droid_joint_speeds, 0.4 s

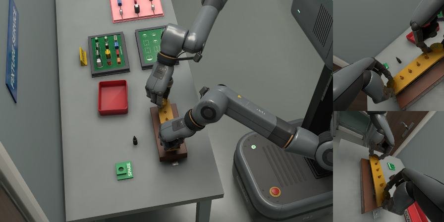R joints 32 37 -46 105 40 -60 14, 581 -49 79, 2 2 -100, 74 67 3, 11, tips 16 26 123, 25 63 125, 6 44 70, -13 40 62. L joints 21 28 -34 106 14 -72 36, 595 116 80, 4 -1 -100, -98 18 -4, 9, tips 15 -29 123, 25 -64 125, 6 -44 71, -13 -40 63. Torso joints 660. Camera 786 832 1265, -14 -57 -81, -96 28 -3

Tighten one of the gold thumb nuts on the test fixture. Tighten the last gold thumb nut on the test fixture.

[-0.10, -0.12, 0.00, 0.04, -0.46, -0.15, 0.51, 1.00, 0.003, -0.001, 0.000, 0.000, 0.000, 0.000, 0.000, 0.000, -0.008, 0.000, 0.002, -0.008, 0.04, 0.14, 0.03, 0.01, 0.41, 0.18, -0.45, 1.00, 0.000, 0.000, 0.000, 0.000, 0.000, 0.000, 0.000, 0.000, -0.008, 0.000, -0.001, -0.008, 0.000]
